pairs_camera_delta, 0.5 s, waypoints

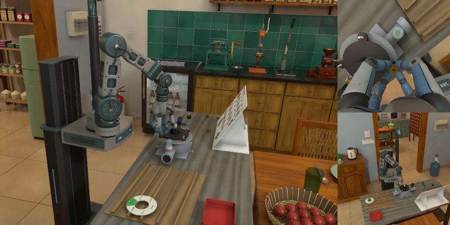R -35 90 1456, -3 94 34, -97 -11 21, 19, tips 0 -19 156, 19 0 157, 0 19 157, -19 0 157. Base. Camera 705, 3 -94 -34

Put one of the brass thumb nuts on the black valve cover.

position x=+0 y=+7 z=+2 rotation rx=+0.2 ry=-18.8 rz=-6.8 grip=-15 thumb thumb_x=+0 thumb_y=+9 thumb_z=-4 index index_x=-15 index_y=+0 index_z=-8 middle middle_x=-1 middle_y=-16 middle_z=-9 ring ring_x=+17 ring_y=+0 ring_z=-9
